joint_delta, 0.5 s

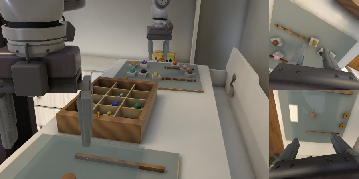R joints 46 47 16 96 1 21 28, 341 -480 172, 0 0 -100, 96 27 0, 94. L joints 13 28 65 69 2 18 95, 400 265 112, 0 -1 -100, -94 -34 1, 52. Torso joints 822. Base. Camera 519 -747 361, -19 91 -37, 98 22 2

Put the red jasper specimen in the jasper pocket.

R500500500500499500501500 L647638385368490605810500 B500500500
